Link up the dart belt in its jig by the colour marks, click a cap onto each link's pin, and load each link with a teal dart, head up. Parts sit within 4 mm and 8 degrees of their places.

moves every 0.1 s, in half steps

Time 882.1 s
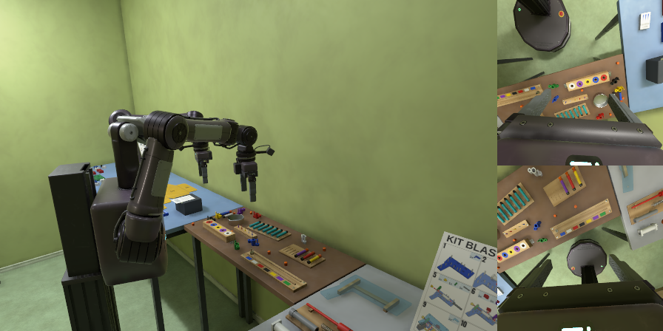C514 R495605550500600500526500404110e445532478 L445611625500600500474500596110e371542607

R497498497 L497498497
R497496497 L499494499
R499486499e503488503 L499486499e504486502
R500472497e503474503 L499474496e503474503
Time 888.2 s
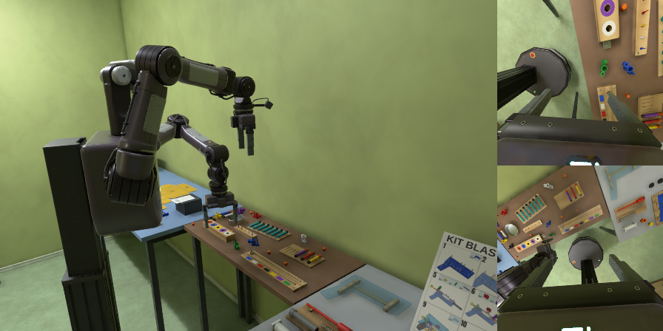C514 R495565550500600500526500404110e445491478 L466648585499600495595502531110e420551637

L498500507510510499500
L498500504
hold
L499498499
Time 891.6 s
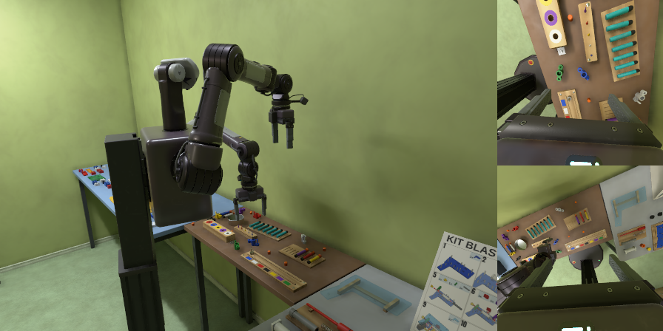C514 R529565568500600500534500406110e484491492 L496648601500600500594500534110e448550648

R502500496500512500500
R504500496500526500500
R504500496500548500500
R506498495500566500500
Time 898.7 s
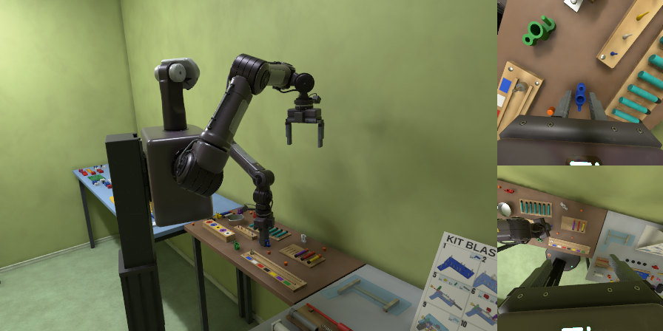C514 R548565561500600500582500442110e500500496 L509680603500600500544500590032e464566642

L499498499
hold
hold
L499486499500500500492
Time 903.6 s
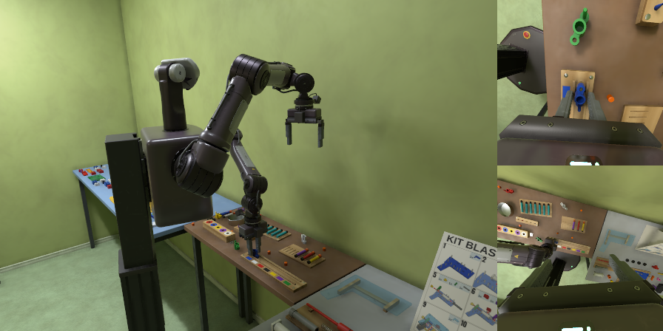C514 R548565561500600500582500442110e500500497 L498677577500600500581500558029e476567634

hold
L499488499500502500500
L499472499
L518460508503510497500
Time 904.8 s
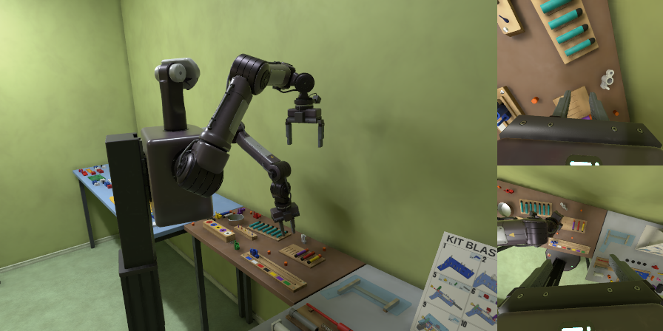C514 R548565561500600500582500442110e500500496 L538668600516598513597482517035e480558630

L579496541509522492500
L554504526507514493500e513520488
L525516512e506528495
L507522505e504526496
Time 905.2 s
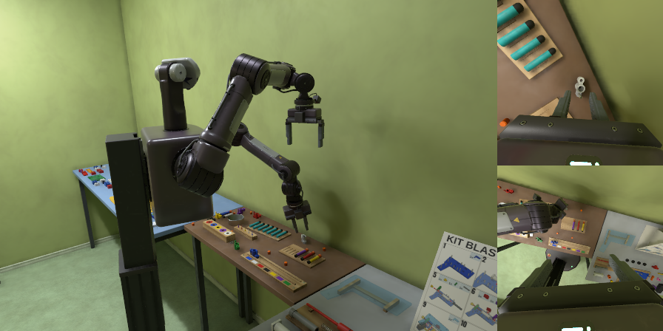C514 R548565561500600500582500442110e500499496 L551670607521597515597478505035e482561628

Re501504507 L501516501
L500508500
hold
L497502497
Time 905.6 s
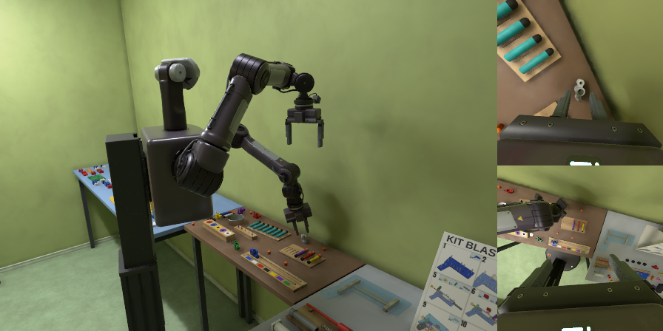C514 R548565561500600500582500442110e500499496 L552673608521597515597478505035e483563627

hold
hold
L501512499
L503526500
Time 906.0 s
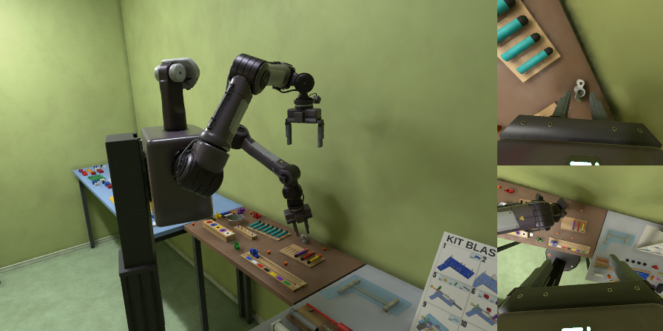C514 R548565561500600500582500442110e500499496 L552674608521597515597478505035e483564627

L504532502
L507528502500500500478
L503516500
L500502500
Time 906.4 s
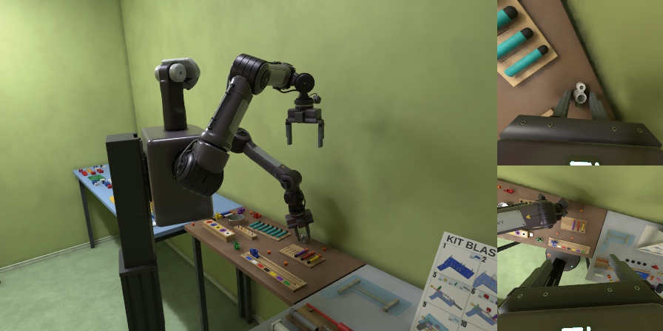C514 R548565561500600500582500442110e500499496 L553680609521597515597478505035e485568625

hold
hold
hold
hold
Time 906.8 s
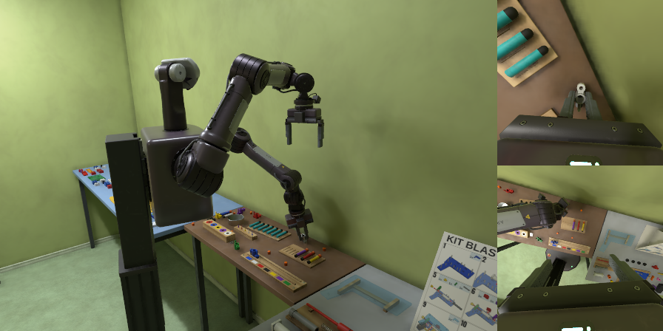C514 R548565561500600500582500442110e500499496 L553680609521597515597478505019e485568625

hold
L499496499500500500492
L497482497
L497464497
L490440493500492503500
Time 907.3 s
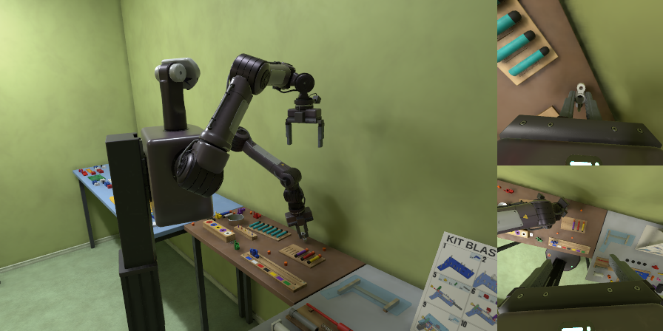C514 R548565561500600500582500442110e500499496 L553677609521597515597478505019e484566626

L477426481498484507500
L447442457495478510500
L418470434497472511500e501490501
L403486424498472513500e506500495
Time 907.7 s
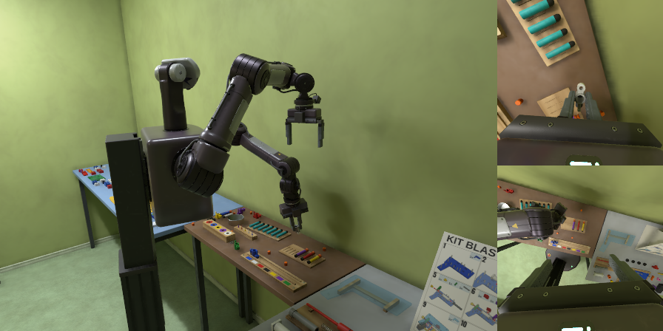C514 R548565561500600500582500442110e500499496 L542665600513598515596484521019e482560628

L401492420498472513500e509508492
L401496420497472511500e510514488
L403496421497472511500e518500481
Re504504504 L404494423497472511500e522482471
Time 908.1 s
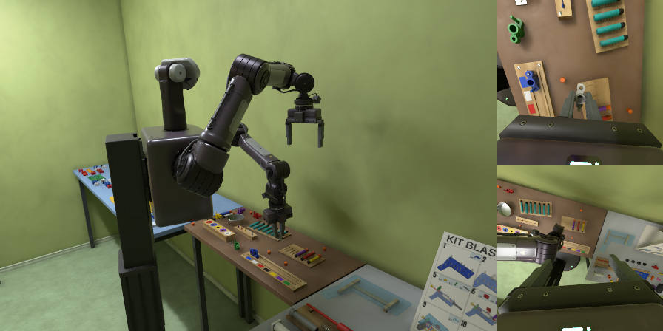C514 R548565561500600500582500442110e500499496 L521663583502599515591492541019e484561626

L408492424497474511500e525480466
L422496436497478511500e519492474
L440498452497484508500e515494478
L464512476498490504500e512496481
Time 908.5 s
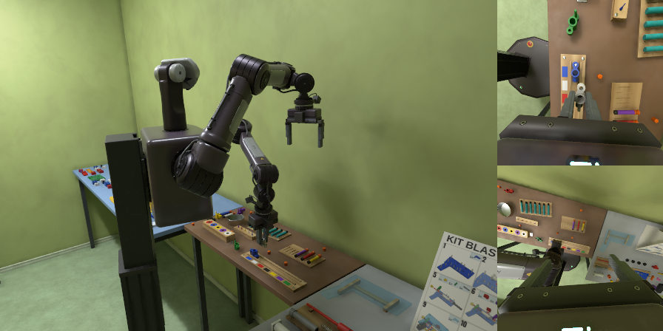C514 R548565561500600500582500442110e500500497 L505662569493599512583499556019e488558621

L487524495e508504488
L496524501e505508493
L497516500e501508499
L499510501
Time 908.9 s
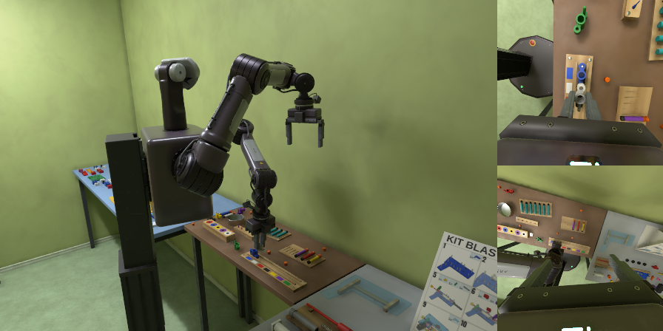C514 R548565561500600500582500442110e500499497 L503667569492599512582500557019e489558619

L499506499
hold
L499500499
hold
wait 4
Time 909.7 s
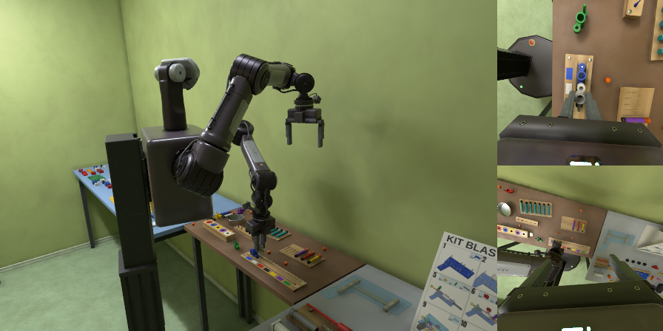C514 R548565561500600500582500442110e500500497 L503668569492599512582500557019e489559619

L499506499
L499514499500498500500
L499514499
L499508499
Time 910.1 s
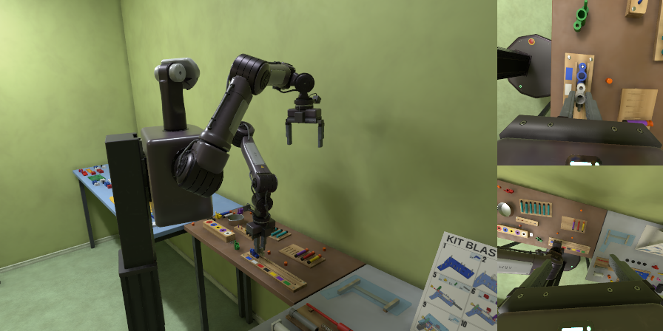C514 R548565561500600500582500442110e500500497 L503671569492599511581500558019e490561619

L499504499
L499504499
L499504499
L499504499
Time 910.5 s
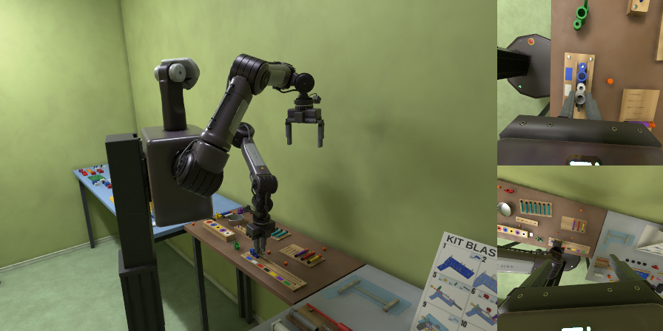C514 R548565561500600500582500442110e500500497 L503672569492599511581500558019e490562618

L499510499
L499518499
L499522499
L499520499
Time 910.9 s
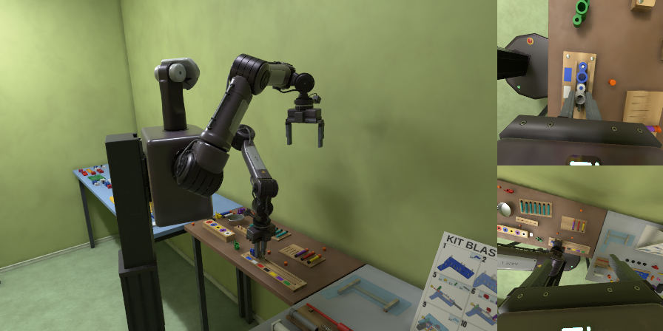C514 R548565561500600500582500442110e500500497 L503676569492599511581500558019e490564618

L499512499
hold
hold
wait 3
L497498500
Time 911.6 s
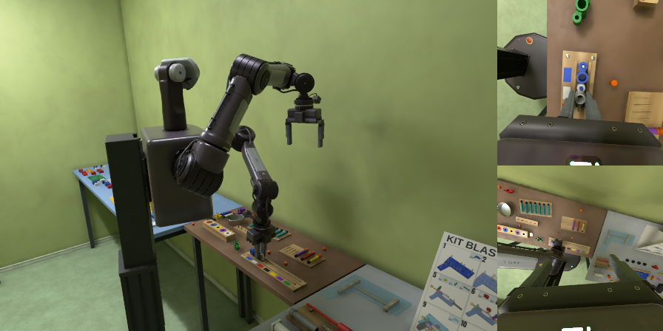C514 R548565561500600500582500442110e500500497 L503677569492599511581500558019e490565617

hold
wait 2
L499500499500500500513
hold
hold
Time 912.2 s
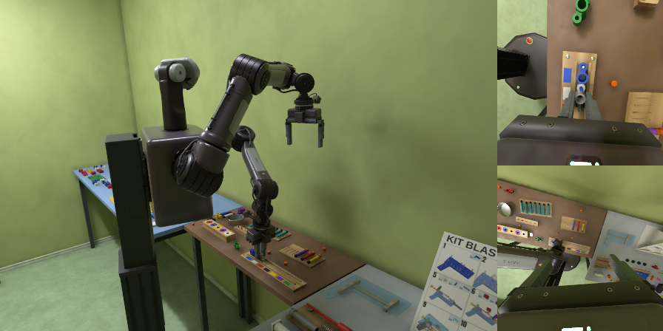C514 R548565561500600500582500442110e500500497 L503677569492599511581500558020e490565618

L499498499
hold
hold
L500490500
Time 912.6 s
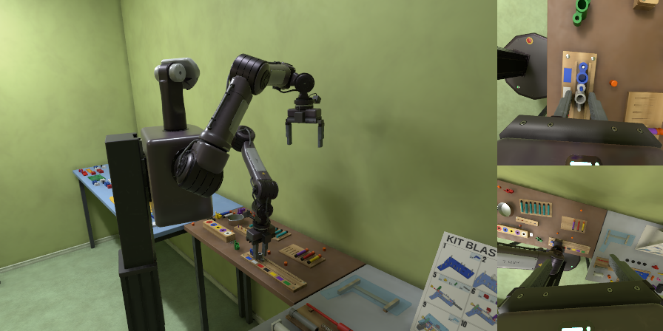C514 R548565561500600500582500442110e500500497 L503677569492599511581500558032e490565618

L500474500
L498462515500498497500
L498458545500496492503
L497466579500494492500e451462562
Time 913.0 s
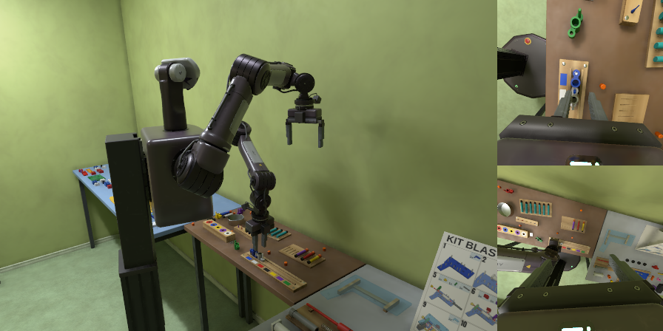C514 R548565561500600500582500442110e500500497 L503669576495599511580497560032e486560623

L497484603500494492500e429478576
Re501504507 L498496616500494492500e410502586
L497500620502494490503e398512581
L497498620502494490500e390512569
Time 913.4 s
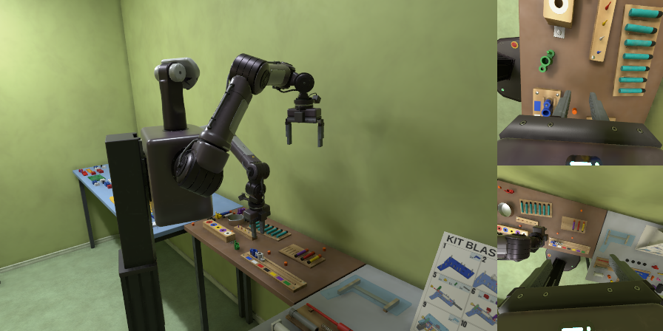C514 R548565562500600500582500442110e500499497 L502668602502599511577491563035e467558641

L494500617502494490500
L497498617502494490500e396514544
L498498619502494490500
L497498620502494490500
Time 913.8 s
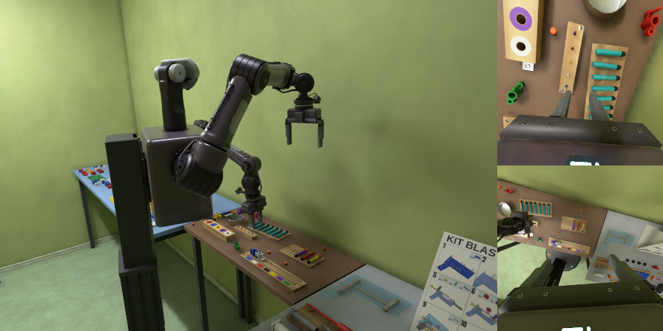C514 R548565561500600500582500442110e500500496 L502668629508599512573486567035e443561651

L497498620502496490500
L497498617502496490500
L498496616502494490500
L498496616502494490500
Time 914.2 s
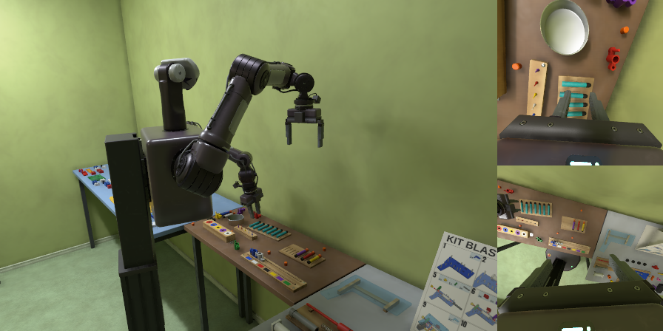C514 R548565561500600500582500442110e500500496 L501668656515598513569480570035e428562652

L498498616502494490500
L497498603502494490500
L497498582502496493500
L499504552502498496500
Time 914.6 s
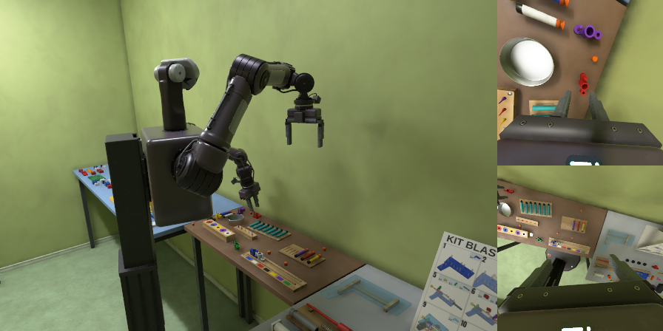C514 R548565561500600500582500442110e500500496 L500669677520597515565476572035e423563652

L503514521
L504520504
L503514500501500499500
L501508499
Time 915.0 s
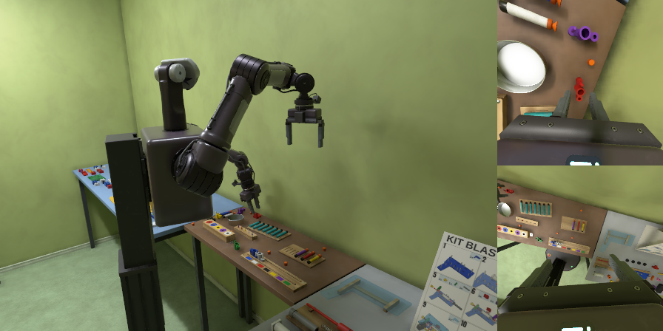C514 R548565561500600500582500442110e501500496 L501673679521597515565475572035e426564652

hold
L499500499
hold
hold
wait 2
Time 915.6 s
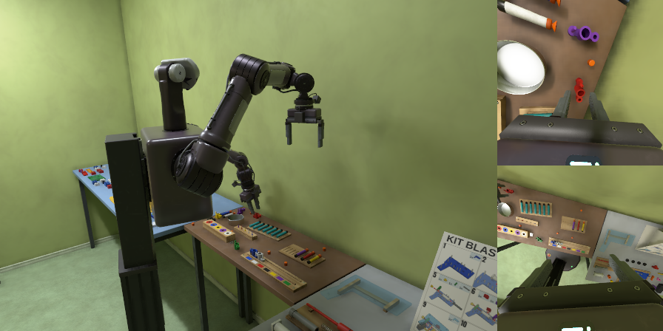C514 R548565561500600500582500442110e500500496 L501673679521597515565475572035e426564652

hold
L499496496
hold
L500496497
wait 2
L501512499
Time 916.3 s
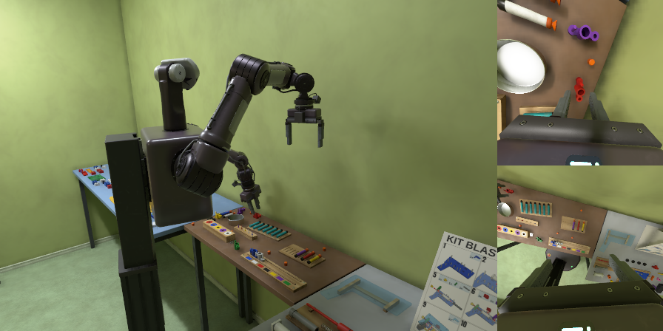C514 R548565561500600500582500442110e500500496 L502673679521597515565475572035e426564652

L506524500
L507530502
L506528503500498500478
L501516501
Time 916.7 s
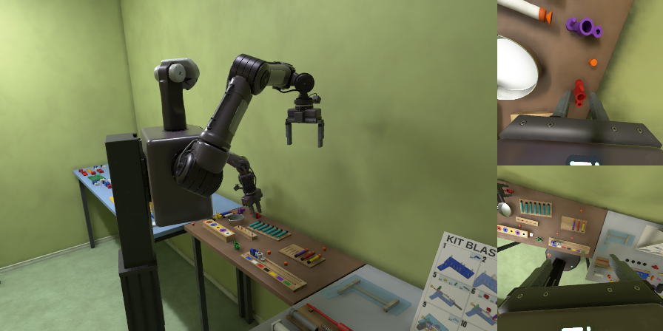C514 R548565561500600500582500442110e500500496 L503679680521597515565475572035e431566652

hold
hold
hold
L497500497
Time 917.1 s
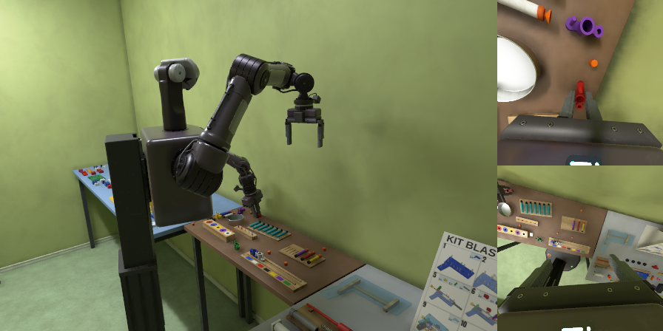C514 R548565561500600500582500442110e500500496 L503680680521597515564475572019e431566652

L499496499
L499482499500500500492
L500464497500504500500
L499444490504520504500
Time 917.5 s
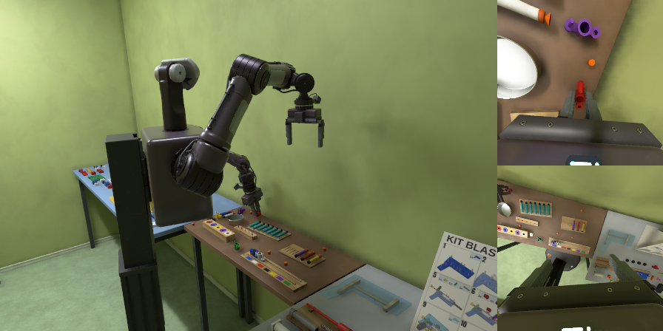C514 R548565561500600500582500442110e500500496 L503676680521597515565475572019e429565652

L498432480505540509500
L501444448507562513500e494478503
L502466417506578516500e507482502
L504484395506584516500e514492501
